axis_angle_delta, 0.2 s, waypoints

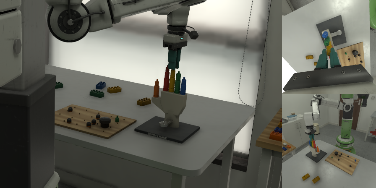R 831 -264 254, 0 -1 -100, -88 48 -1, 14. Base. Camera -857 -366 651, 95 12 -29, 15 -99 6

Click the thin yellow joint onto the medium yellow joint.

position: 0.0 0.0 0.3; rotation: 0.51 0.85 -0.09 0.4; gripper: 2.9
base: 0.0 0.0 0.0
